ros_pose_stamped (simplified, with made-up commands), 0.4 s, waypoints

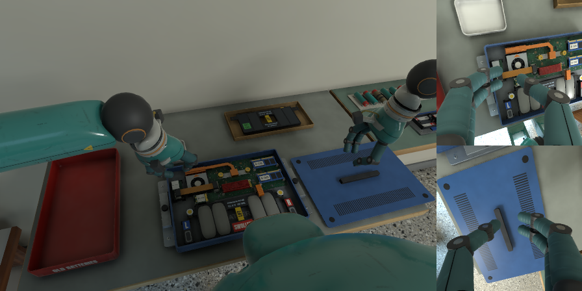R 359 -323 91, 5 17 -98, 97 -24 1, 25, tips 0 -22 146, 12 21 146, -12 21 146. L 399 128 120, 25 -24 -94, -23 -96 18, 21, tips 0 20 146, 12 -18 147, -12 -18 147. Base. Camera 49 127 592, 63 -17 -76, -24 -97 2
right_pose: {position: {x: 0.3586, y: -0.3234, z: 0.0907}, orientation: {x: -0.783, y: -0.615, z: -0.074, w: 0.051}}
right_gripper: {position: 0.0252}
right_thumb: {thumb_x: 0.0000, thumb_y: -0.0216, thumb_z: 0.1456}
right_index: {index_x: 0.0115, index_y: 0.0208, index_z: 0.1464}
right_middle: {middle_x: -0.0115, middle_y: 0.0207, middle_z: 0.1462}
left_pose: {position: {x: 0.3990, y: 0.1284, z: 0.1201}, orientation: {x: 0.979, y: -0.101, z: 0.139, w: 0.107}}
left_gripper: {position: 0.0205}
left_thumb: {thumb_x: 0.0000, thumb_y: 0.0196, thumb_z: 0.1457}
left_index: {index_x: 0.0115, index_y: -0.0180, index_z: 0.1465}
left_middle: {middle_x: -0.0115, middle_y: -0.0180, middle_z: 0.1465}
base: {forward: 0.0000, left: 0.0000, turn_left: 0.000}

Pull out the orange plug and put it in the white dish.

right_pose: {position: {x: 0.3976, y: -0.3210, z: 0.1159}, orientation: {x: -0.879, y: -0.426, z: -0.173, w: 0.130}}
right_gripper: {position: 0.0249}
right_thumb: {thumb_x: 0.0000, thumb_y: -0.0212, thumb_z: 0.1453}
right_index: {index_x: 0.0115, index_y: 0.0204, index_z: 0.1463}
right_middle: {middle_x: -0.0115, middle_y: 0.0207, middle_z: 0.1461}
left_pose: {position: {x: 0.3634, y: -0.0267, z: 0.1012}, orientation: {x: 0.999, y: -0.022, z: 0.029, w: 0.018}}
left_gripper: {position: 0.0207}
left_thumb: {thumb_x: 0.0000, thumb_y: 0.0204, thumb_z: 0.1453}
left_index: {index_x: 0.0115, index_y: -0.0180, index_z: 0.1472}
left_middle: {middle_x: -0.0115, middle_y: -0.0180, middle_z: 0.1472}
base: {forward: -0.0001, left: 0.0000, turn_left: 0.000}
